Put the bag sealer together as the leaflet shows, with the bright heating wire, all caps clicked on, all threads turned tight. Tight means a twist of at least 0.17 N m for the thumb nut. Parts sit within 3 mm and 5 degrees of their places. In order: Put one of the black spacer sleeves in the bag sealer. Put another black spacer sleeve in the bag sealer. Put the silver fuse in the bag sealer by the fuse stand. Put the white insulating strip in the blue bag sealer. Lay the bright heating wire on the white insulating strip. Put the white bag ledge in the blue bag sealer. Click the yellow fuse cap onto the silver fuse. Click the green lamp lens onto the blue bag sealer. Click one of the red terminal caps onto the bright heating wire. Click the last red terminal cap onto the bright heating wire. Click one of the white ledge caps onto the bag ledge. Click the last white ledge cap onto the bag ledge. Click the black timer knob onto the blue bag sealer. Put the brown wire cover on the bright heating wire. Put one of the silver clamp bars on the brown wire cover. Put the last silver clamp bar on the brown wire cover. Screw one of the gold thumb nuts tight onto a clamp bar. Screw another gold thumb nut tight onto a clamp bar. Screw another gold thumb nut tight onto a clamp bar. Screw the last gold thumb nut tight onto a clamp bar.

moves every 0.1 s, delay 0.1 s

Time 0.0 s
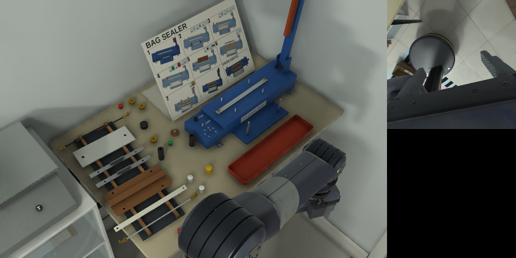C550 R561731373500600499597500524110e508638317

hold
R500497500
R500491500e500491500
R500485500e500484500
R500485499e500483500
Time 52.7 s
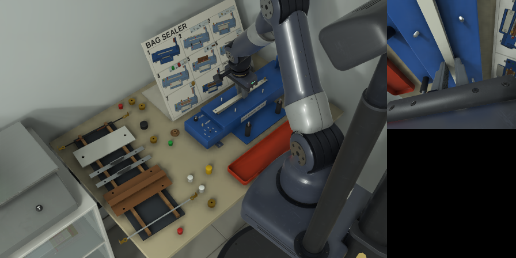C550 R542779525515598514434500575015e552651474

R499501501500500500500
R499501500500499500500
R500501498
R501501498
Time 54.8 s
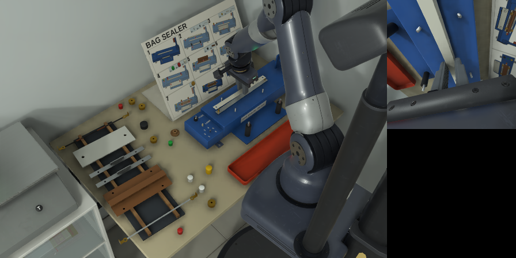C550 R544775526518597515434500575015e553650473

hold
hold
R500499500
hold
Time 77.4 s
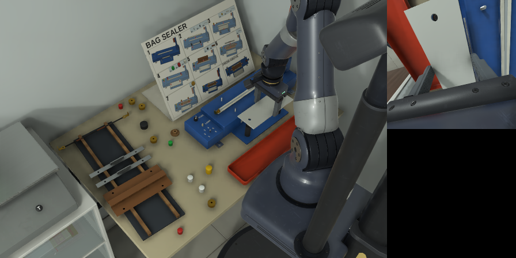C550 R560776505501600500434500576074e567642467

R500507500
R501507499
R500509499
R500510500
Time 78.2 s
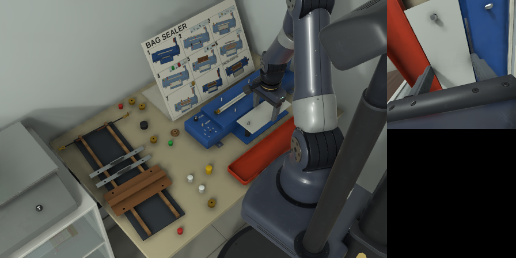C550 R560782505500600501434500575074e566646472

R500501499499500499500
hold
hold
R501502499499499499510
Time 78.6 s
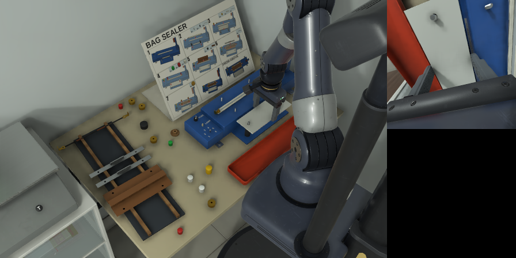C550 R560782505500600500435500576074e566646472

R501502499499499499505
hold
hold
R499500499
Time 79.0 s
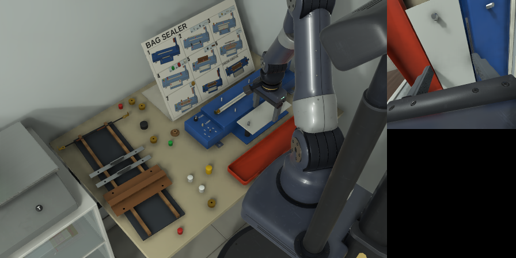C550 R560782505501600500434500575079e566646472

R498489499499500500500
R496476496
R487470485500500500500
R476474474
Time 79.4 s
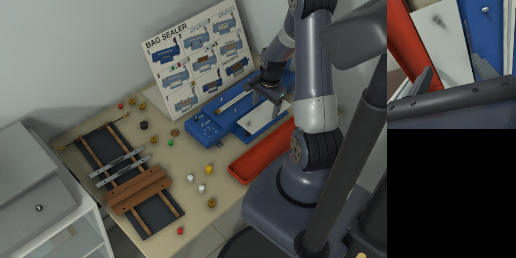C550 R559775504500600500434500575079e566641463

R468489466
R465502462500500500460
R464509461500500500460
R464511462500500501464
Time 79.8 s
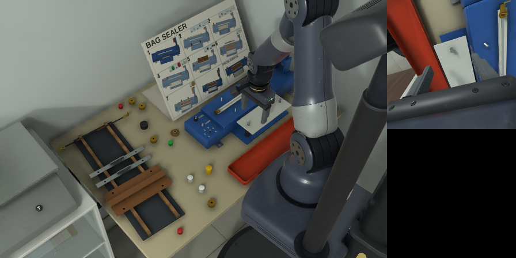C550 R544772489501600500434500575068e558638454

R464512462
R464512462
R464512462
R464512462
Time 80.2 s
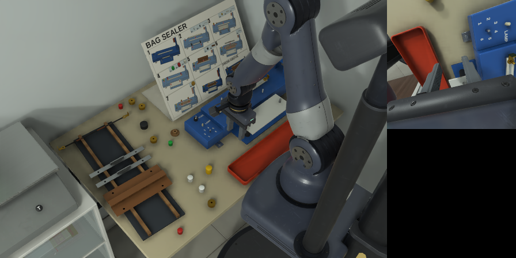C550 R528777473501600501434500575037e546639450

R465513463
R466514464
R474514472
R483514483
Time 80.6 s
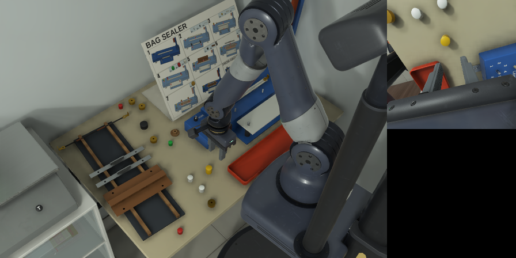C550 R513783457501600501434500575037e533644443

R493509492
hold
hold
hold
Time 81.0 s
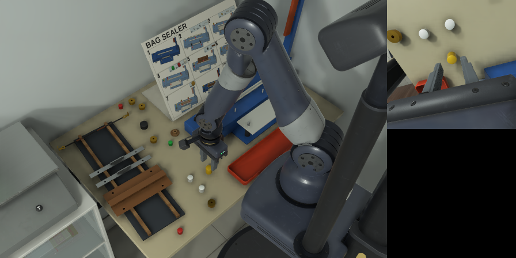C550 R510786454500600501434500575037e530645443

hold
R500509501
R501519501
R501520501
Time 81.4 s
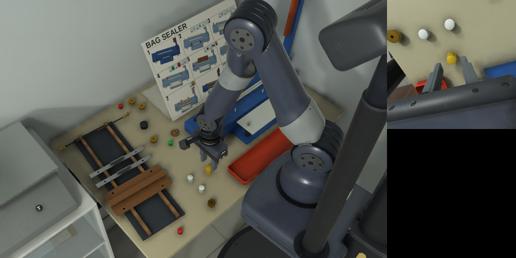C550 R510789454500600501434500575037e526649445

R501515500499499500500
R501510500
R500505500500500500500
R500502500
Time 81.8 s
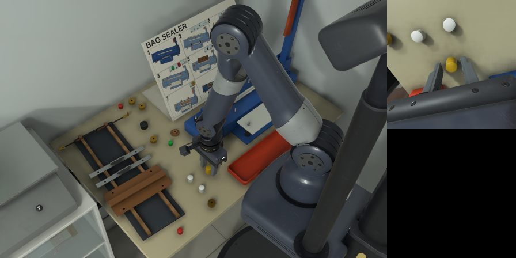C550 R510795454500600500434501575037e522653448

R501500500
hold
R501499500500500500463
hold
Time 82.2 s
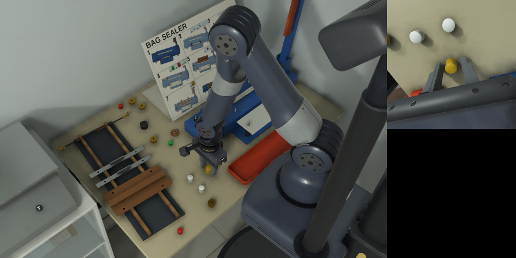C550 R510795454500600500434500575037e522653448

hold
R501500500
hold
hold
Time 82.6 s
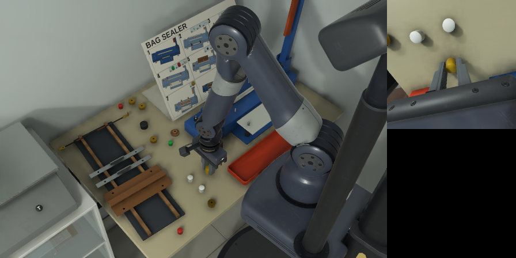C550 R510795454500600500434500575020e522653448

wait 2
R497491507
R492481515
R485477527
R480478537
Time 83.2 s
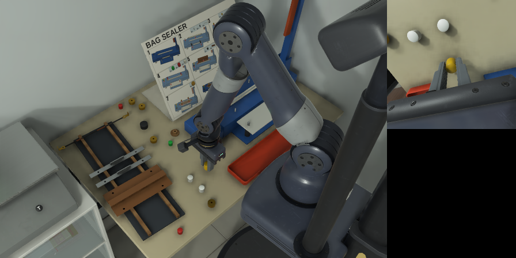C550 R507790459501600500434500575020e527649448

R480479543
R483479544
R489479547
R495480548
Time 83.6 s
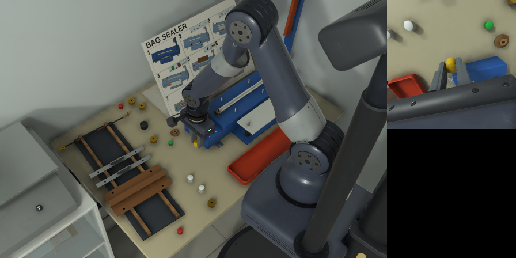C550 R499781478501600500434501575020e533648454

R500483548
R503487545
R504498533
R502508519
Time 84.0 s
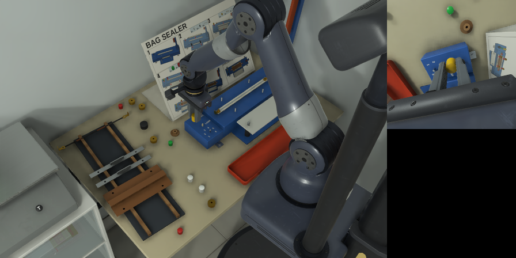C550 R500774498501600500434501575020e536649461

R501509508
hold
hold
hold
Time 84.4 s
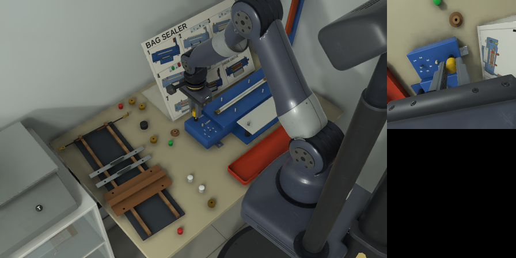C550 R500777501501600500434501575020e535651463

hold
hold
hold
R501499499
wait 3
R501507500
R501514500
